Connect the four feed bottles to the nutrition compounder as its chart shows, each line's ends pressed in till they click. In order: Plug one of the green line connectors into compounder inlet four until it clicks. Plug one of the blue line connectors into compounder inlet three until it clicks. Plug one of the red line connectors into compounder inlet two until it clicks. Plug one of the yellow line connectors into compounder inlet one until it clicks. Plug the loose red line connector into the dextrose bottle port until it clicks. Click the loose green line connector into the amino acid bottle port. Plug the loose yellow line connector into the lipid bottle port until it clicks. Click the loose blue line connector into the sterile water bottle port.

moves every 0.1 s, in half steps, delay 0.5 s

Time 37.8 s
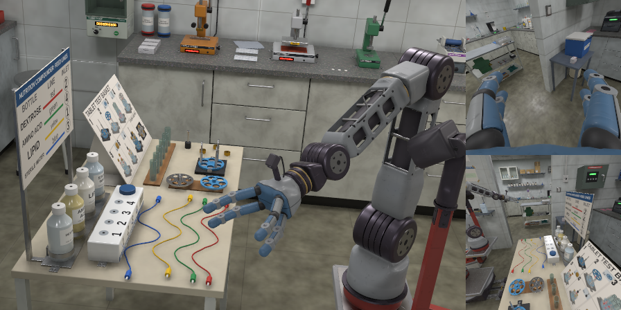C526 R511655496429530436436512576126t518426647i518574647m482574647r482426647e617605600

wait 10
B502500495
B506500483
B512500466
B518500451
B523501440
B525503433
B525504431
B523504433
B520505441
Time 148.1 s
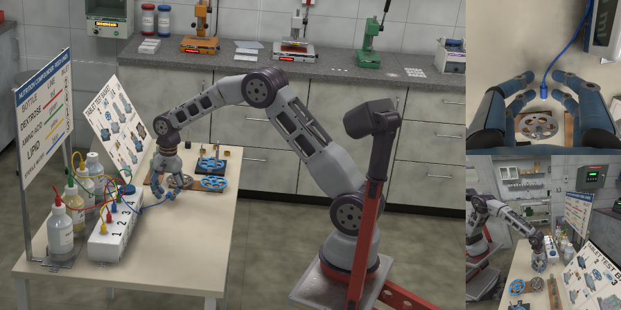C526 R458752701500600500401500516026t518479646i518521646m482521647r482479647e529640662

Rt500504500i500495500m500495500r500505500
Rt500504500i500495500m500499500r500501500
Rt500504500i500495500m500500499
Rt500504500i500495500r500500499
Rt500504501i500495500
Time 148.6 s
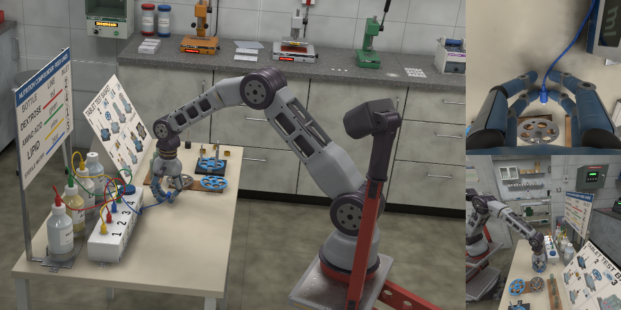C526 R458754701500600500401500516014t518485646i518515646m482515647r482485647e528641662

Rt500504501i500495500
Rt500505500i500495500
Rt500506499i500494499
Rt501507499i500493499
Rt501503499i500497499
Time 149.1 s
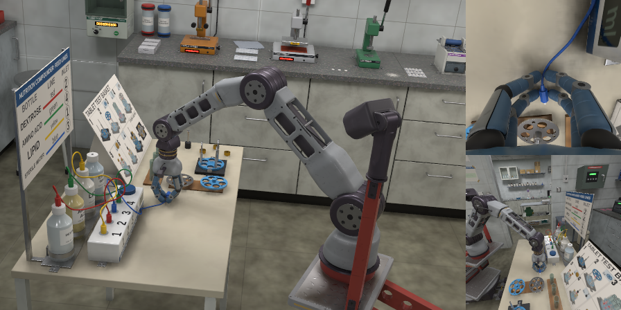C526 R458754701500600501401500516002t518491646i518509647m482515647r482485647e528641662

Rt500512494i500483492m500486495r500514495
Rt500521488i500471483m500473487r500527487
Rt500526484i500463475m500465480r500535480
hold
Rm500467481r500533481
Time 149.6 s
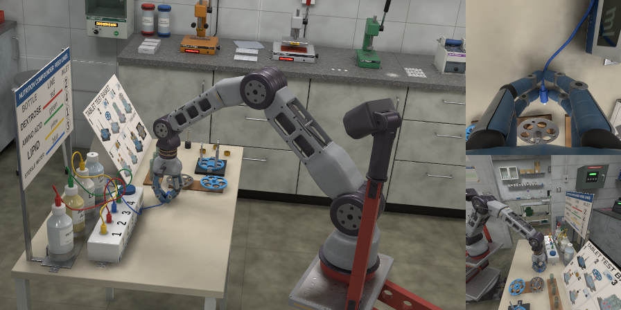C526 R458754701500600500401500516000t518494648i518508648m482515646r482485647e528641662

hold
hold
R500498500
R500486500
R500462500496506504500
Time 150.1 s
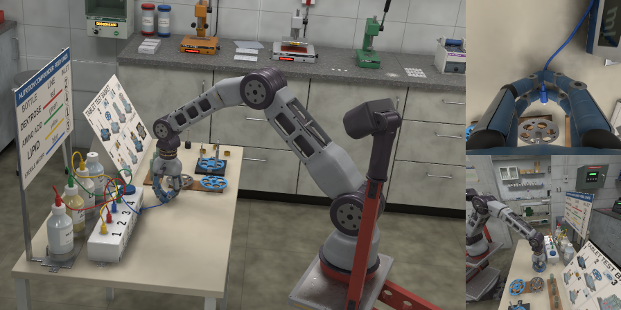C526 R458754701500600500401500516000t518497646i518505647m482513646r482488646e528641663

R499438501487510512500
R496420504478516521500
R490412501471522527500
R485410495467526532500
R478414491465526533500
R472418485465526533500
R471420484465526533500
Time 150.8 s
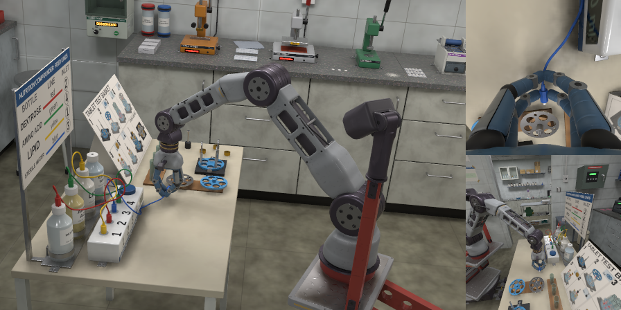C526 R458747701496600496402497520000t518496646i518506647m482513646r482488646e531638662

R467428482465526533500
R460434480465526533500
R452446482464526531500
R445452483465526533500
R440462485465526533500
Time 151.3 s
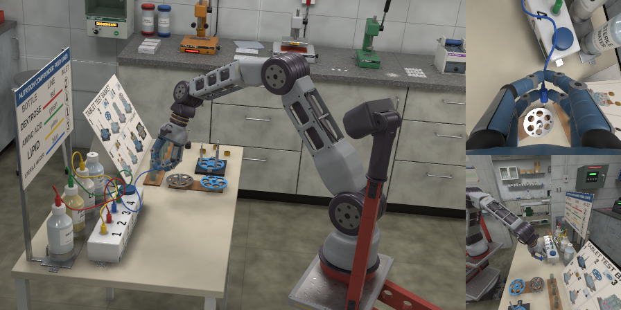C526 R452723698465590472413480545000t518496646i518506647m482513646r482488646e543630664

R437472488465526533500
R434486494465526533500
R432496498465526533500
R431504502465526533500
R429508504465526533500
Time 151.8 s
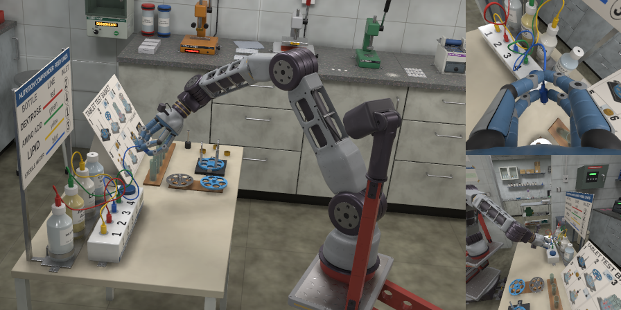C526 R440706693434564460434476571000t518496646i518506647m482513646r482488646e548627665

R429512501465526533500
R431514499467528532500
R438512501474522525500
R449508501484514518500
R463504499491508511500
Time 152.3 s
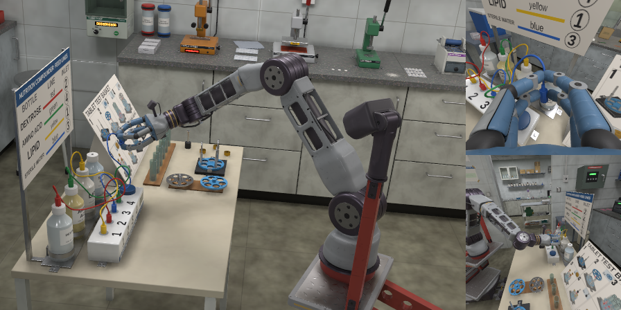C526 R421701692411528464459487590000t518496646i518506647m482513646r482488646e541633667

R475502499
hold
hold
R499500499
hold
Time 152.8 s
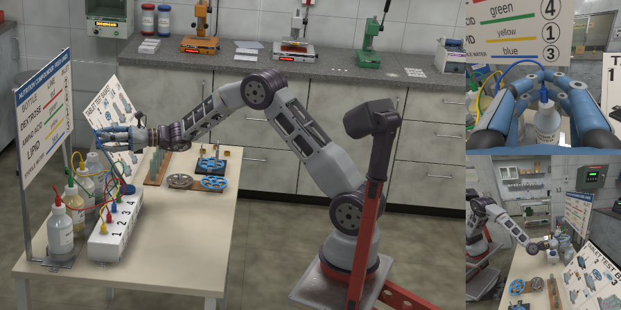C526 R404702693402498479479504598000t518496646i518506647m482513646r482488646e528644668

hold
hold
hold
R499506501
R497512500
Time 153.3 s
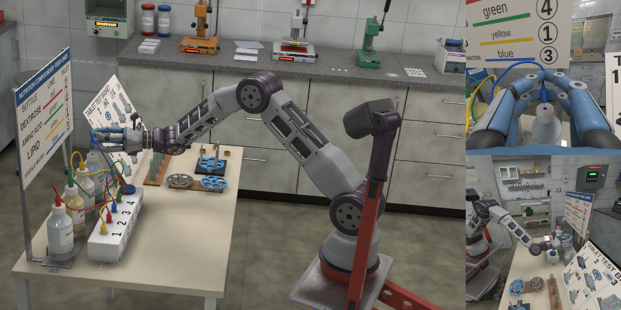C526 R401702693402496481480505598000t518496646i518506647m482513646r482488646e526647667

R497514500
R499510499
R500510500
R500512500
R500514500
R500518500
R500518500
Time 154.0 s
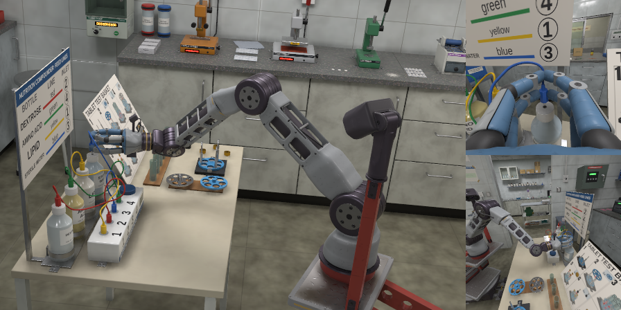C526 R400704693402496480480505598000t518496646i518506647m482513646r482488646e525648668

R500518500
hold
hold
R500504500
R500492500
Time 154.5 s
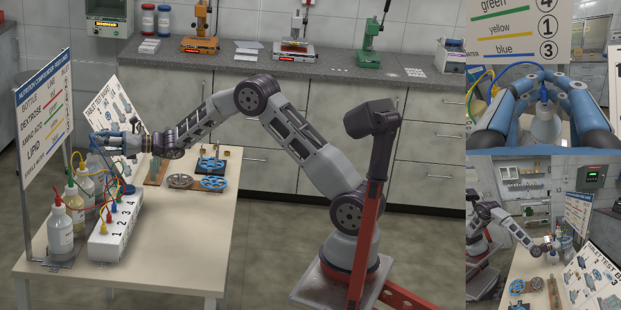C526 R400705693402495480480504598000t518497646i518506647m482513646r482488646e524649668

R500482500
R499476501
R499486501
hold
hold
hold
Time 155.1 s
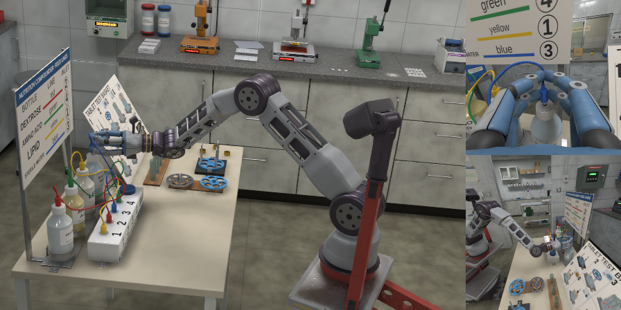C526 R400705693402496481480505598000t518497646i518506647m482513646r482488646e525648668

hold
R503506500
R504512499
R504514499
R501510499
R500510500
R500512500
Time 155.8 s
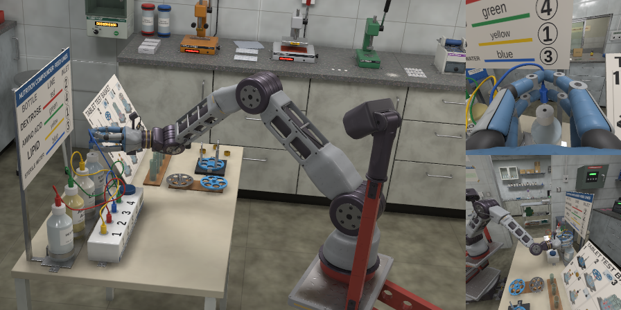C526 R400702693402496480480505598000t518497646i518506647m482513646r482488646e526647667

R500512500
R500514500
R500512500
hold
hold
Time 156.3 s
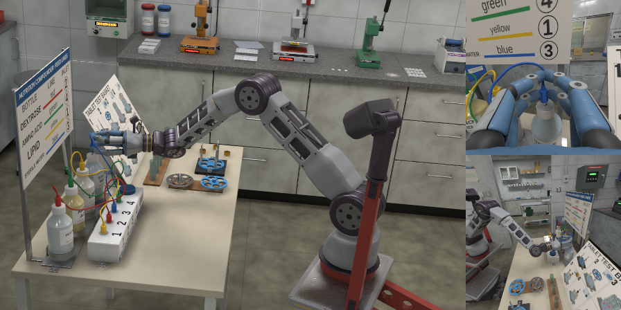C526 R401705693402496481480505598000t518496646i518506647m482513646r482488646e525648668

R500514500
R500520500
R500526500
R500528500
R500524500
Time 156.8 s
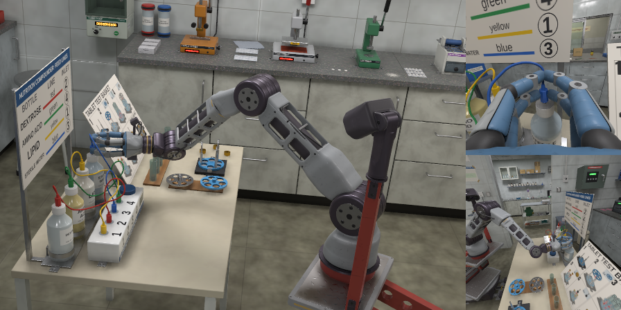C526 R401706693402495481480504598000t518497646i518506647m482513646r482488646e524649668

hold
hold
R501514499t500520487i500468479m500470483r500529483
R500506500t500506494i500485490m500484492r500515492
R500506500t500489499i500507498m500501499r500498499
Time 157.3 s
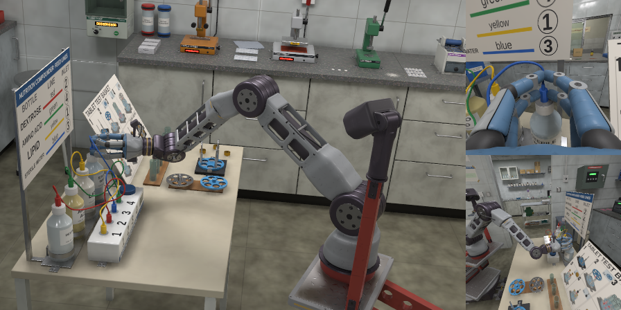C526 R401708693402494480480504598000t518497646i518506647m482513646r482488646e524650669

R500506500t500484501i500515500m500508501r500492501
Rt500484502i500518501m500509501r500491501
Rt500491501i500512501m500508501r500492501
Rt500497500i500504500m500503500r500497500
hold
R503498500m500499500r500501500
R513496502
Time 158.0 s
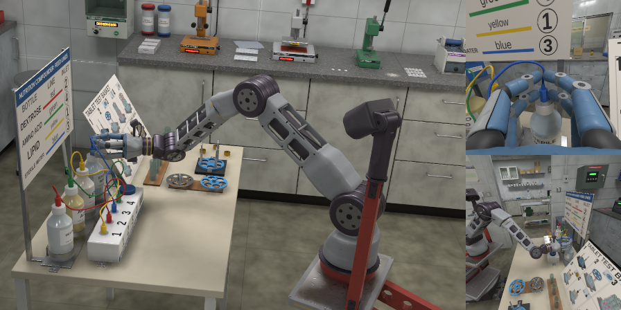C526 R401708693402495481480505598006t518488645i518510645m482515646r482485645e524650669

R527494505499500499500
R549488509500500492500
R569480512505500485500t500498500i500502500m500502500r500498500
R586472510508498476500t500494500i500506500m500506500r500494500
R592468504508498468500t500491500i500509500m500509500r500491500
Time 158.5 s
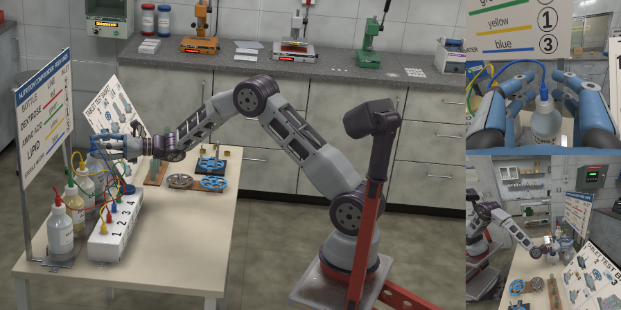C526 R401708693402496481480505598026t518479646i518521646m482522647r482479646e524650669

R595460496508498465500t500489500i500511500m500511500r500489500
R594460489510498464500t500489500i500512500m500511500r500488500
R594460486511498465500m500509500
R594460486510498466500
R594462486508500465500
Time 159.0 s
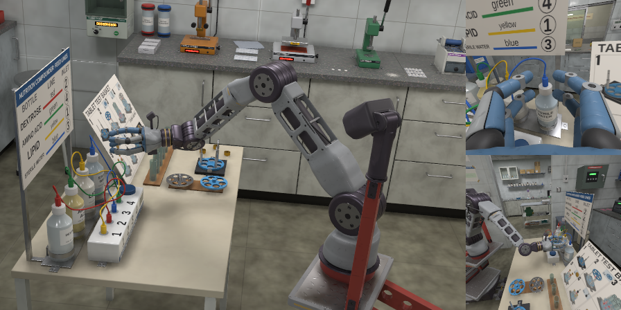C526 R418704695402509480481504598033t518475646i518524646m482525647r482476646e535638668

R590462487508500465500m500501500
R575468490508498471500
R554478493508498479500
R526490495503500489500
R507496499
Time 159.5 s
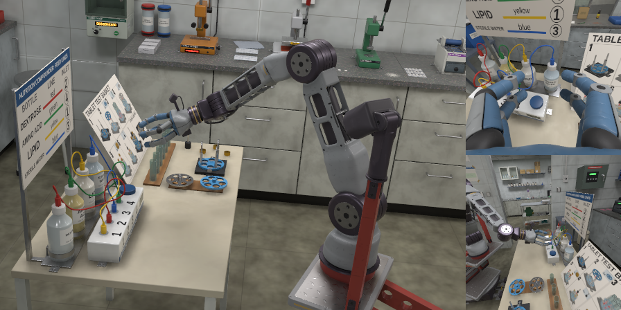C526 R444694692410540482481502598058t518463646i518537646m482538647r482463646e558618656

R500502500
hold
hold
hold
R499500499
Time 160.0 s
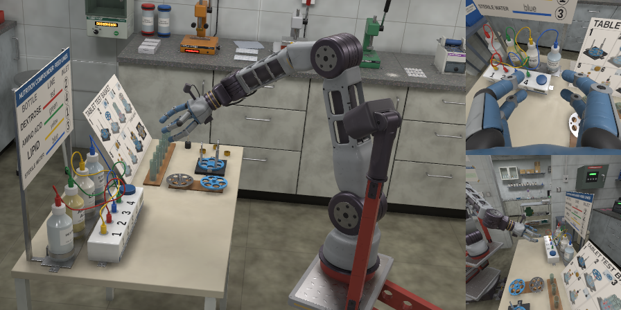C526 R459689690419557484481500598059t518462646i518538646m482538647r482463646e573610646

hold
hold
hold
hold
hold
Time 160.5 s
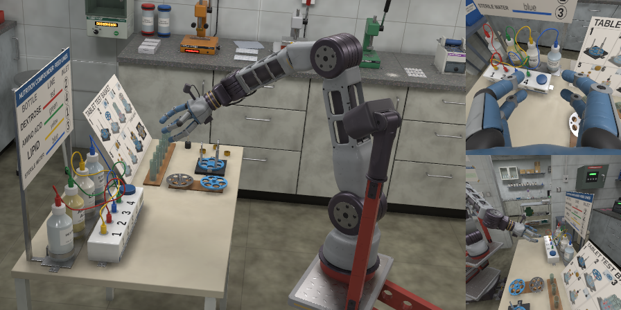C526 R459689690420557484481500598059t518462646i518538646m482538647r482463646e573610646

hold
hold
hold
hold
hold
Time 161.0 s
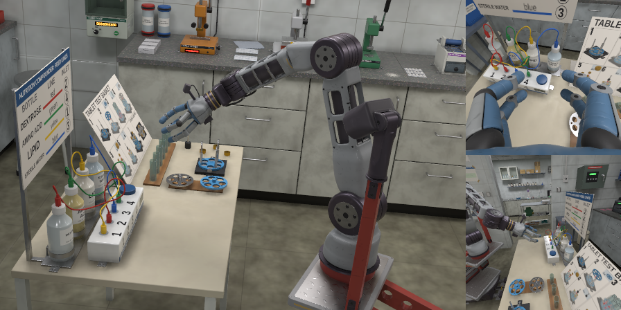C526 R459689690420557484481500598059t518462646i518538646m482538647r482463646e573610646

done
